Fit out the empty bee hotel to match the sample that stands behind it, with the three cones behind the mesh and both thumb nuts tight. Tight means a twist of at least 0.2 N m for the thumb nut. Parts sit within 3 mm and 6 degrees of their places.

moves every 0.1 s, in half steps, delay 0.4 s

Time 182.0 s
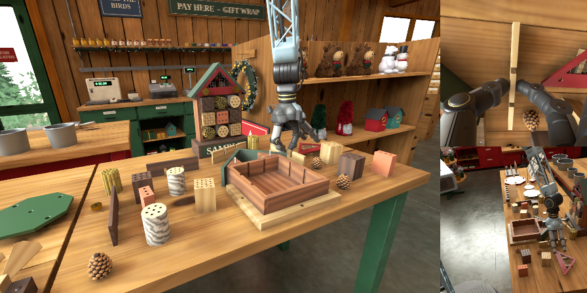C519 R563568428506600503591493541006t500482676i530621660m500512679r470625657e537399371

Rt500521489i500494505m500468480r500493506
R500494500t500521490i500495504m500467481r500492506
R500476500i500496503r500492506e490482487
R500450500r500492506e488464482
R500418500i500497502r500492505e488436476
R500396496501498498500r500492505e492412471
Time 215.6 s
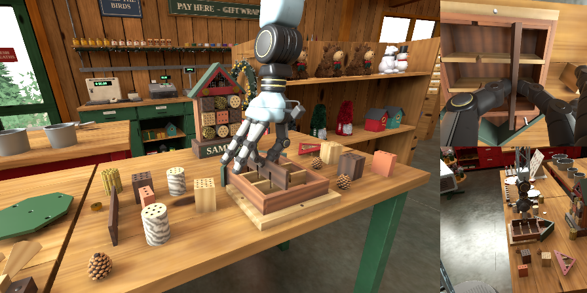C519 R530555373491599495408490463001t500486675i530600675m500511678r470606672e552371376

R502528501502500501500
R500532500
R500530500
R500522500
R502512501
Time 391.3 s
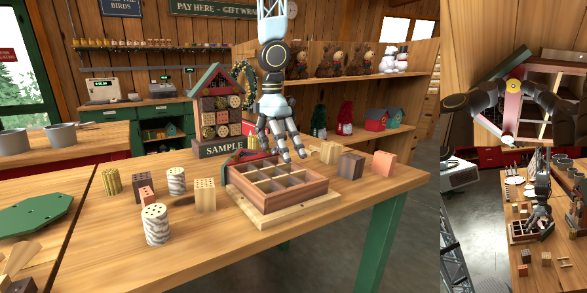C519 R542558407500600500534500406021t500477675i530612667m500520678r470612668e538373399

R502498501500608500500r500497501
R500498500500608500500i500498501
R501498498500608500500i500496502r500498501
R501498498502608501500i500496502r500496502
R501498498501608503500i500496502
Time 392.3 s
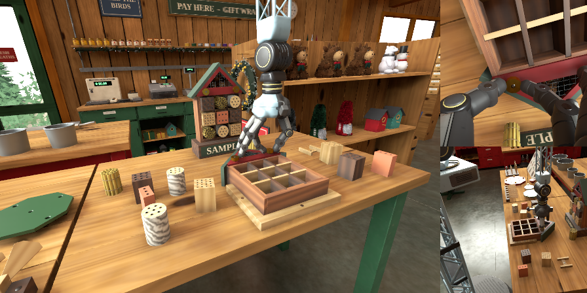C519 R541558408500600501400500501020t500477675i530601673m500520678r470598675e544373402

R500498500499608502500
R498498499499608502500
R498498499499606502500
R498498499500606500500e520500509
R498498499500600500500
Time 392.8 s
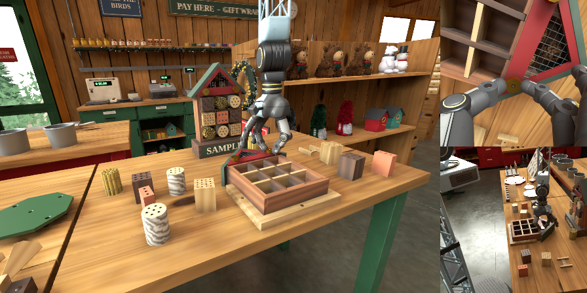C519 R542558408500600500443500582020t500477675i530595676m500520678r470595676e546373403

R498498499500572500500
R501498498500534500500
hold
hold
hold
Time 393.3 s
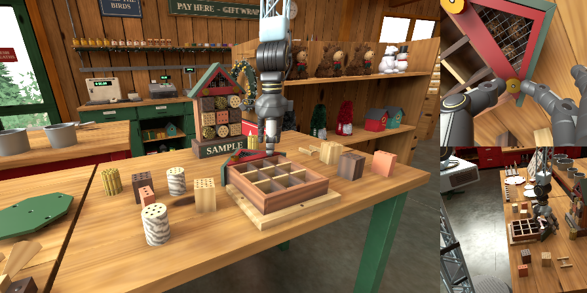C519 R542558408500600500530500595020t500477675i530594676m500520678r470595676e550373405

R498500499500542500500
R498500499500584500500e529504515
R500500500500608500500e553506524
R500500500501610503500e574510532
R500502500501610503500e592516536
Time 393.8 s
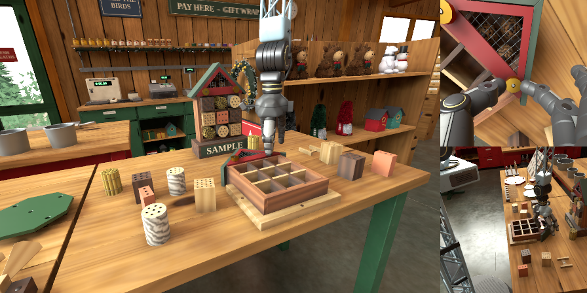C519 R542558408500600500536500593020t500477675i530594676m500520678r470595676e551373406

R500502500500604500500e595522535
R500502500500568500500
R502502501500528500500
hold
hold
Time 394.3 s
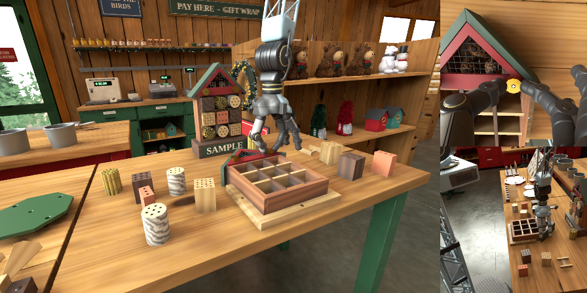C519 R542559407500600500596500527019t500478675i530594676m500520678r470595676e564375411

R500502500499532502500t500520492i500501500m500467484
R500502500499560502500t500526488m500459477
R502502501500552500500t500527487m500457476
Ri500499500
hold
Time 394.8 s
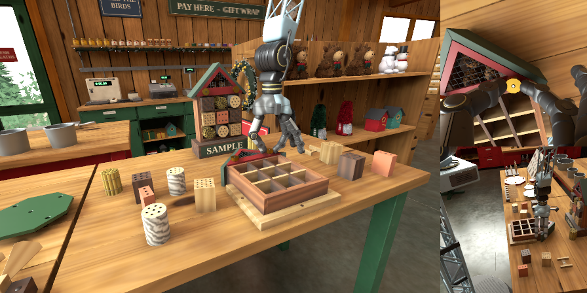C519 R542559407500600500600500505019t500478675i530594676m500520678r470595676e573378414

hold
R502500501t500520491m500466483
Rt500507498m500488496
Rt500499500m500500501
Rm500501500
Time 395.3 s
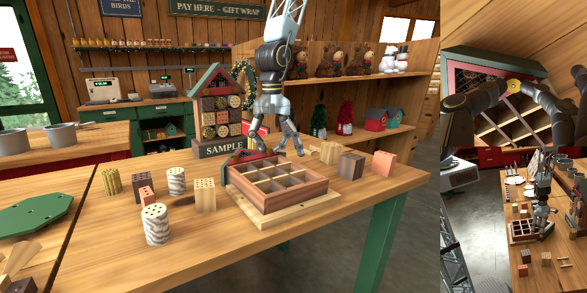C519 R541558407500600500597500477018t500478675i530594676m500519678r470595676e579380416

hold
R500496500t500500499m500500499
R500478500t500498500m500502500
R505456499500502500500t500493500i500510495m500508499r500510495
R533444496500510500500t500489501i500520489m500511500r500519490
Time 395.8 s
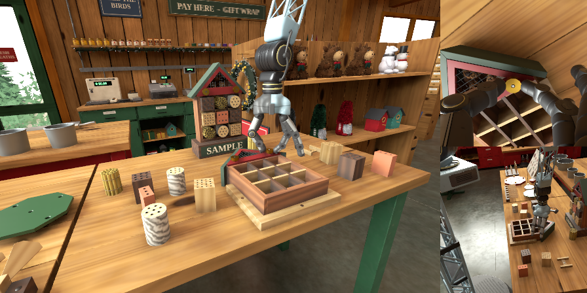C519 R542558407500600500597500477022t500476675i530594676m500521679r470595676e579379416

R567448489500520500500t500487501i500520488m500512500r500522486
R603468487498530499500t500487500i500518488m500512500
R624490483497536501500t500487500i500512491m500511500e629494507
R632504481497538501500t500487500i500508494m500512500r500507495e648510506
R633506479498538499500t500488500m500511500r500507495e652514499
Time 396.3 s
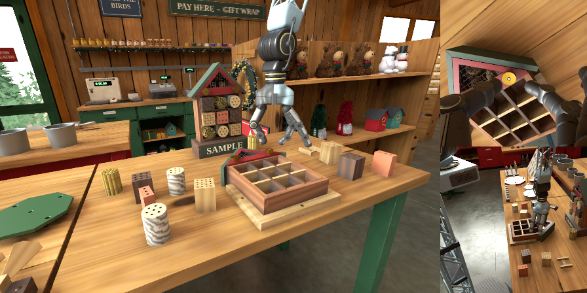C519 R546550407500600500596500473038t500468675i530608669m500530678r470609669e581372414

R632504481498538499500t500493500i500502498e644510488
R630504481498540499500i500501499r500505495e643508478
R631504482498540499500r500505495e635506468
R632504481499540497500e630504461
R631504480499538497500e622498456
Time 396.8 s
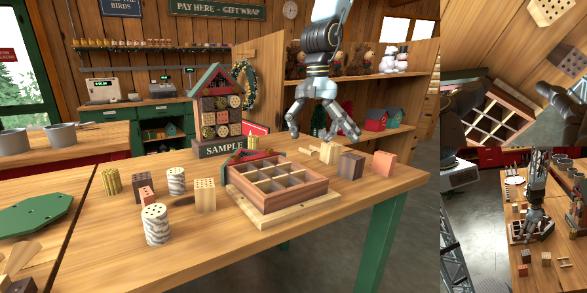C519 R576548403500600499583499445073t500450676i530624658m500547678r470619662e612370415

R629504479499538497500e616498450
R622504482498536499500e600492450
R609504485498532499500r500501500e581496453
R578510490499522497500e559502467
R545516492501514498500e536514482
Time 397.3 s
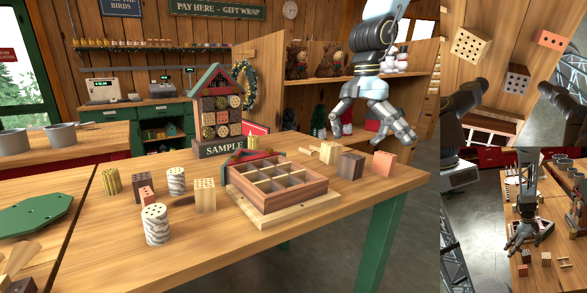C519 R609549398501600498559498420077t500449676i530624657m500549678r470624657e647371406

R518512497e515512495
Re505504499
hold
hold
hold
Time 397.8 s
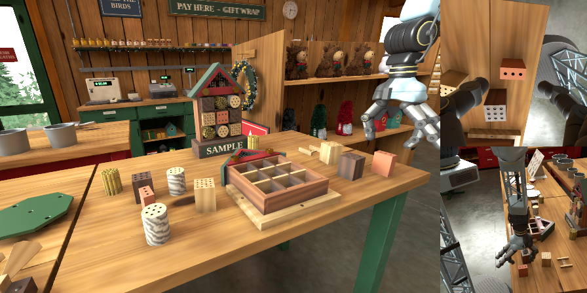C519 R630551395501600497541497409077t500449676i530624657m500549678r470625657e666372396

hold
R499520502t500502500m500498500
R499540502498500499500t500505500m500495500
R499552502e512556512
R499546502t500505500m500495500e519552504
R501532498t500505500m500495500e516538500
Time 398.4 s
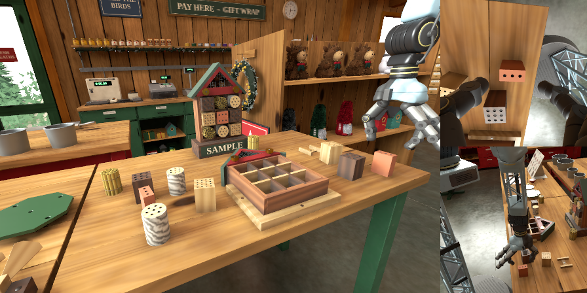C519 R630551395501600497541497409077t500449676i530624657m500549678r470625657e666372396

R500516500t500505500m500495500e506518501
R499506502t500505500m500495500e502506501
Rt500505500m500495500
Rt500505500m500495500
Rt500505500m500495500
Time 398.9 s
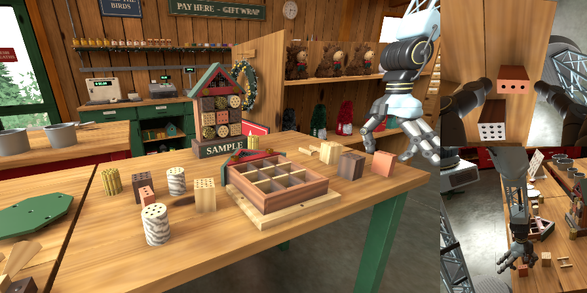C519 R630562395502600496541496409064t500455676i530624657m500542678r470625657e668383398

Rt500505500m500495500
Rt500505500m500495500
Rt500505500m500501500
Rt500504499m500493498
Rt500512497i500495504m500479494r500496503
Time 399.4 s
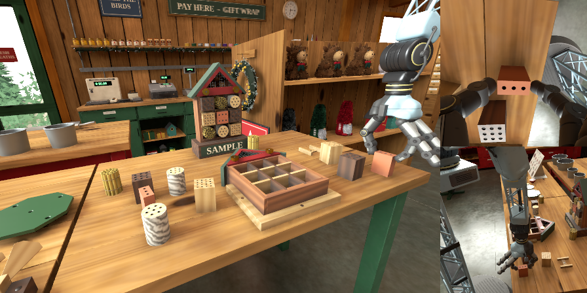C519 R630562396502600497541496409051t500462676i530624657m500535678r470625657e669384398

R500488500t500520494i500493506m500466488r500493506
R500468500t500522493i500493506m500464487r500493506
R500438500t500524492i500492506r500492506
R498410499i500492506m500465487r500492506
R490392497500496500500i500492506r500492506
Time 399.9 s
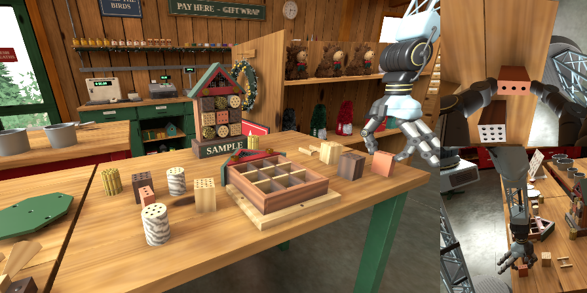C519 R630562396502600497541496409045t500465676i530622659m500533678r470622659e669384398

R473390491499488502500i500492505r500492505
R442414484499472502500i500492505r500492505
R407456477500456500500r500493504
R382490472500444500500i500494503r500493504e427508541
R374504469500440500500e419526550
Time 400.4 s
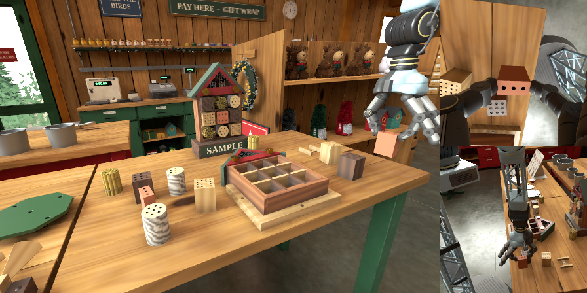C519 R629543395502600497543497410044t500465676i530610668m500532678r470611668e663366396

R374504469500440500500i500496502r500495502e402524551
R372504468499440502500i500495502e388522548
R373502467499440502500r500497501
R378502470500442500500i500496502r500496501
R380502471500444500500e395524528
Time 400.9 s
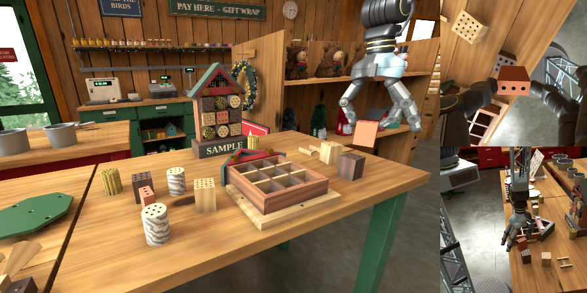C519 R604535389502600499576497435044t500465676i530600674m500532678r470600674e644357401

R383504470500446500500e438544526
R386502472500446500500e440544523
R388502473500446500500e401526514
R385502474500446500500e371508502
R387502471500448500500e363500491
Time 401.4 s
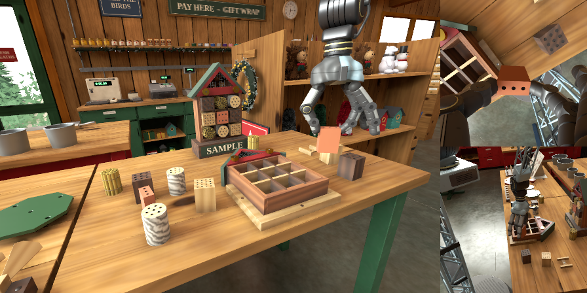C519 R573536381503600499598497481044t500465676i530595676m500532678r470594676e614362411

R401504474500454500500e375500487
R436514483500468500500e415514491
R466524491500484500500e460526502
R489520498e488524505
hold
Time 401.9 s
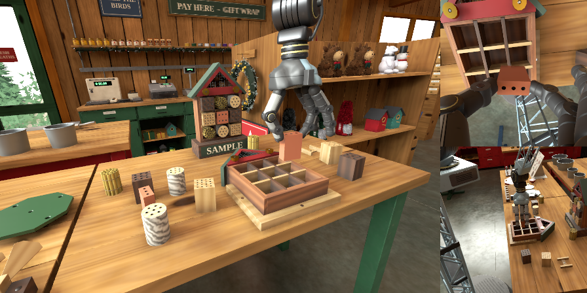C519 R545537375504600501596496527044t500465676i530595676m500532678r470594676e589367414

hold
hold
R499516502499498502500
R499530506499496502500
R499536506
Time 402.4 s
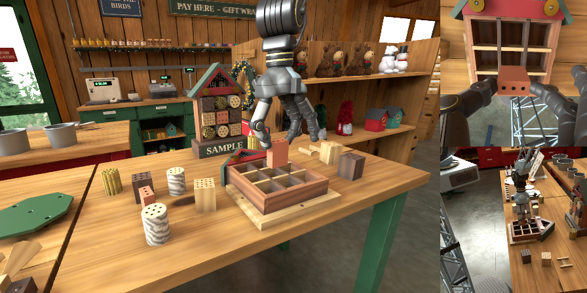C519 R538541373504600501593496538044t500465676i530595676m500532678r470594676e576371413

R499532502
R499534497
R501536498
R502544497
R503548495e505560512
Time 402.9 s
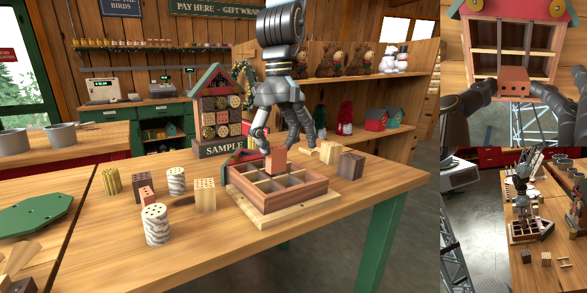C519 R538546374503600501592497539044t500465676i530595676m500532678r470594676e576376414

R503544495e501552510
R501530498e503538507
R500514500
hold
hold
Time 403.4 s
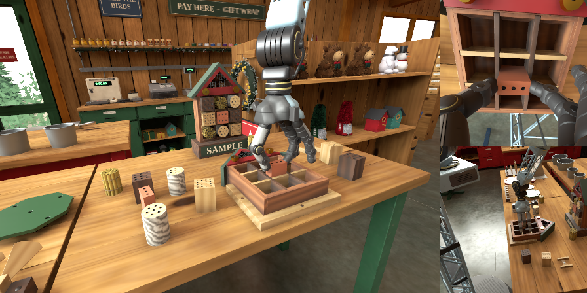C519 R538557373503600501592497539044t500465676i530595676m500532678r470594676e576387417

Rt500512497m500481495
Rt500501500m500499500
Rt500499500m500501500
hold
Rt500499500
R500496500i500502499m500501500r500502499
R500476500t500495500i500505497m500504500r500506498
R494452499500496500500t500491500i500517491m500509500r500517491
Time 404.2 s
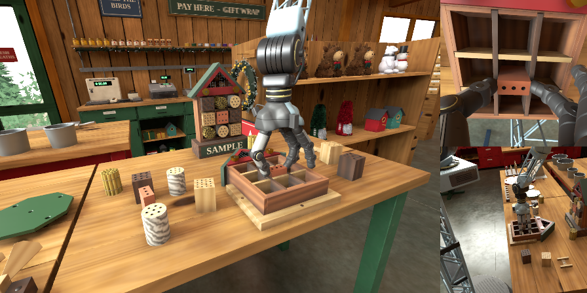C519 R538560373503600501592497539048t500464676i530595676m500535678r470594676e576392418

R469438493500480500500t500488500i500519489m500511500r500518490
R439440485500462500500t500488500i500516489m500511500r500516490e420422462
R410462479498446499500t500492500i500510493r500513491e388442450
R396486476498438499500t500496500i500510492r500511492e371462442
R389500476500434500500
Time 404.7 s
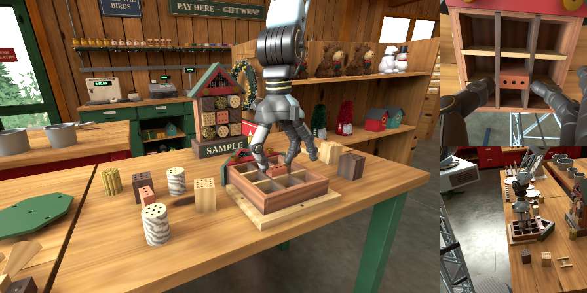C519 R537554373503600501591497541060t500458676i530607671m500540678r470605671e576387417

R389502476499432502500i500504496r500504497
R388502473499432502500
R391502475500434500500i500502498e392488427
R392502473500434500500i500503497r500501499e406494431
R397502478500436500500i500503497e429502447
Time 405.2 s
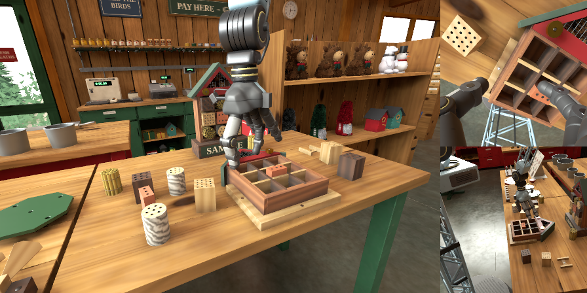C519 R514548367502600502560497580077t500449676i530624658m500549678r470624658e549374405

R399502478500438500500i500505496
R401502479502438501500i500505496r500502498
R399502478501438503500e478536494
R397502478502436501500e495552516
R397502478502436501500
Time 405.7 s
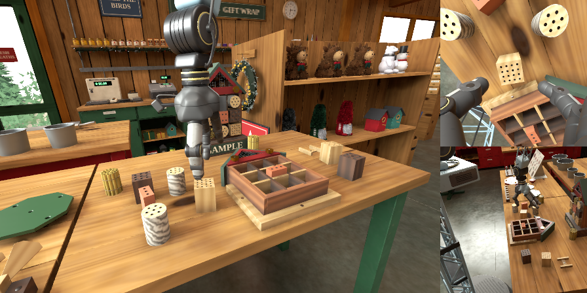C519 R487548361501600502507498600077t500449676i530620661m500549678r470623658e523371387

R407506480502442501500r500503497
R430510484501458503500
R459514490501476503500
R484508500501490503500
hold
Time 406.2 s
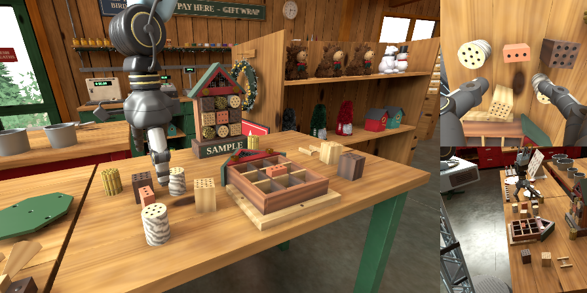C519 R461549356499600502453498588077t500449676i530625657m500549678r470623659e517382386

hold
R501498498500500500500
hold
R502500501
hold
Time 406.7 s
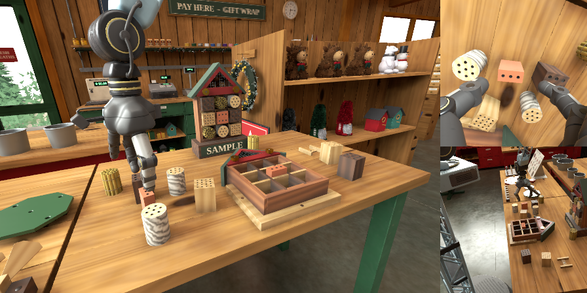C519 R454551354498600502440497580077t500449676i530625657m500549678r470622659e514387384

hold
R503500499500508500500
R507502497500514500500
R507502497500512500500
hold
hold
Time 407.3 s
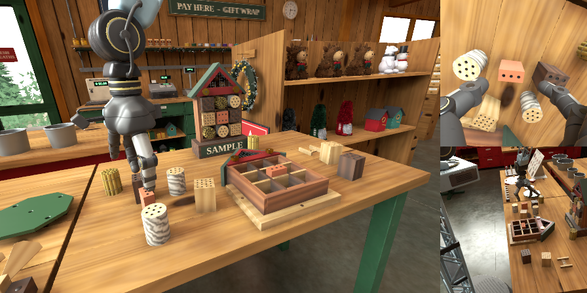C519 R454551354498600502440497580077t500449676i530625657m500549678r470622659e514387384

hold
R500518500t500504500m500496500r500502498
R500538500t500505500m500495500
R500550500t500505500m500495500
R500544500t500505500m500495500
R501530498t500505500m500495500
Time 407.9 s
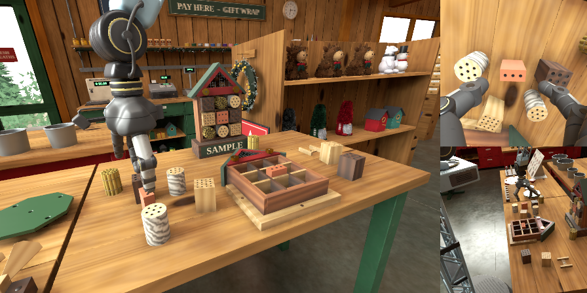C519 R455551353498600502446497584077t500449676i530625657m500549678r470622659e514387384

R500516500t500505500m500495500
R500506500t500505500m500495500
Rt500505500m500495500
Rt500505500m500495500
Rt500505500m500495500
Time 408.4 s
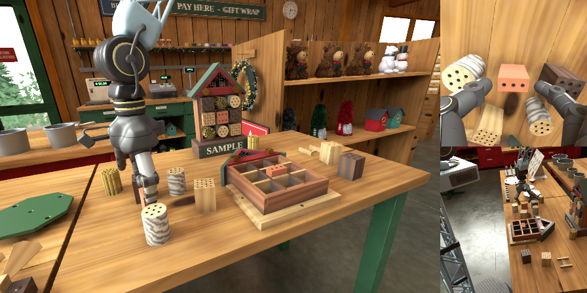C519 R455561353499600502446497584064t500455676i530625657m500542678r470621660e511395383

Rt500505500m500495500
Rt500505500m500495500
Rt500501500m500499500
Rt500509498i500497502m500486496r500501499
Rt500518495i500494505m500472491r500498502
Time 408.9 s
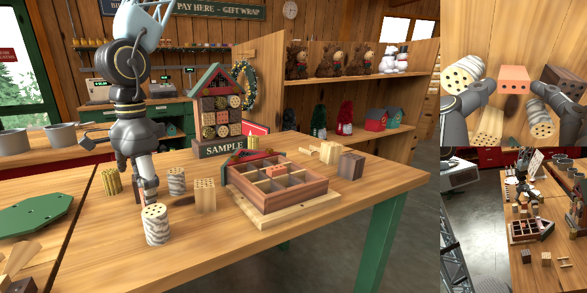C519 R455562353498600502446497584051t500461676i530625657m500535678r470621660e511396383

R500488500t500524492i500493506m500464486r500494505
R500466500i500492506m500466487r500492506
R500434500t500524492i500492506m500465486r500492506
R500406500i500492506r500494505
R510390503500496500500i500492505r500493504
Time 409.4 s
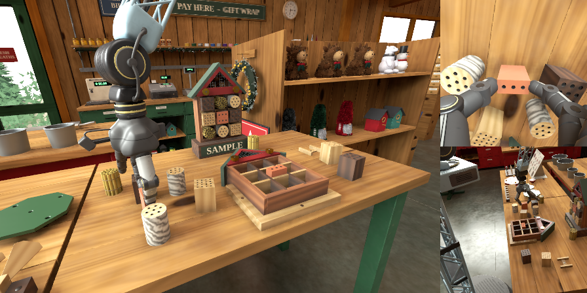C519 R455562353498600502446497584045t500465676i530621660m500532678r470620662e511396383

R532390509499486497500i500492505r500496503
R563416519499470497500i500492505
R597458532499452497500i500492505
R620492536498442499500i500492504
R628504539498438499500
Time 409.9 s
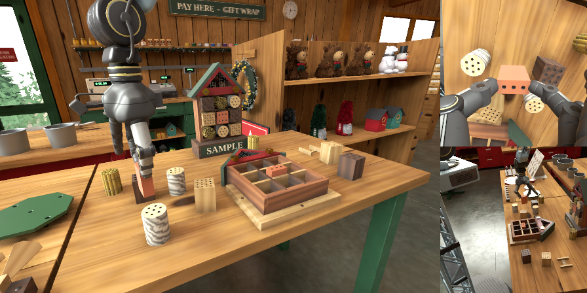C519 R456542354498600503444496583044t500465675i530608669m500532678r470607671e516381384

R628504539499438497500
R628504539499438497500i500497501
R627504540499438497500
R627504540498438499500
R626504538500438500500
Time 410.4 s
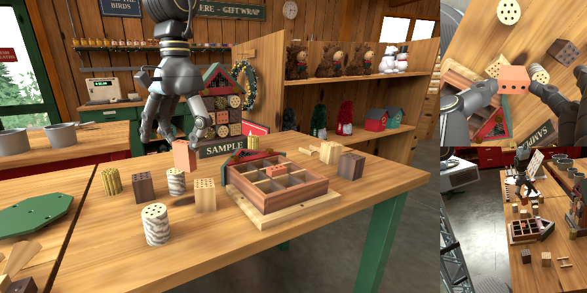C519 R482534362497600502414497550044t500465675i530597675m500532678r470607671e533367393

R626502538500438500500e565478520
R622502537501442498500e563482519
R614504535501446498500e558484516
R589512527501458498500e545498515
R552524514500474500500e527518518
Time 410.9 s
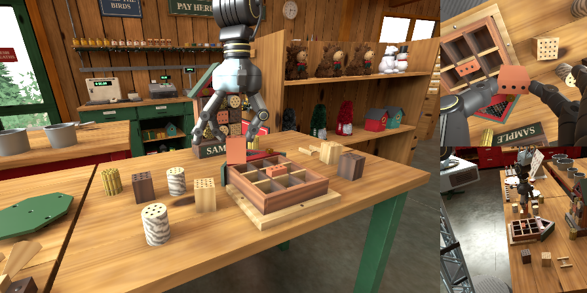C519 R514536372496600500400496497044t500465675i530595676m500532678r470608671e550360400

R521526508e510524515
R505514503501498498500e500516507
Re497504501
hold
hold
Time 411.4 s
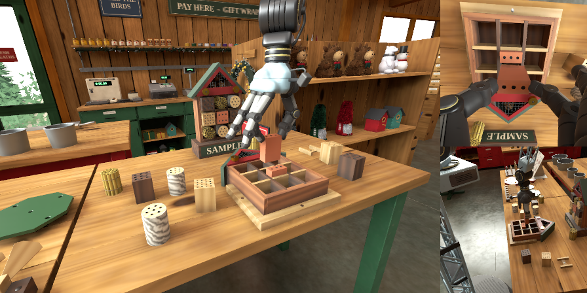C519 R535539378496600498408496461044t500465675i530595676m500532678r470608671e564359405

R498514503498500499500
R496528507
R498536503498500499500
R501534498e509540519
R504536498
